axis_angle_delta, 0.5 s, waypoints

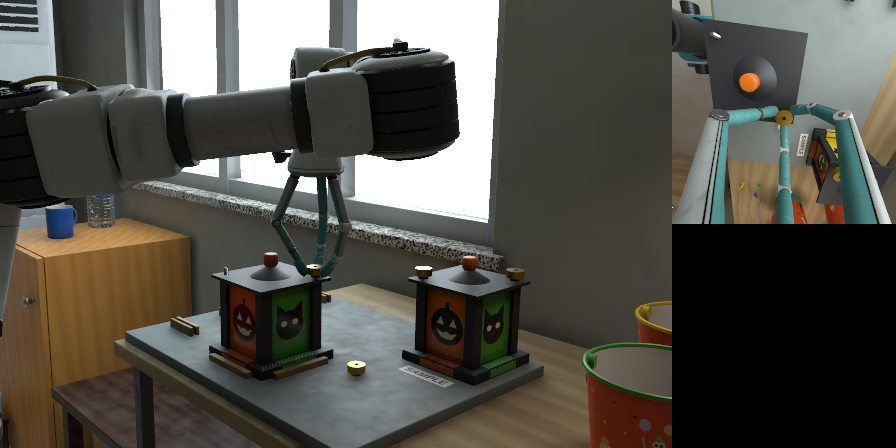R 475 -184 962, -1 0 -100, 89 -45 -1, 20, tips 0 -16 198, 15 7 198, -14 9 198. Base. Camera -244 -946 1224, 70 70 -18, 71 -71 1

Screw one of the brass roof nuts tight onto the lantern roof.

position: 0.0 0.0 0.1; rotation: 0.00 0.00 -1.00 77.7; gripper: 0.6; thumb: 0.0 0.8 -0.2; index: -1.4 -0.4 -0.4; middle: 1.1 -0.9 -0.4
base: 0.0 0.0 0.0
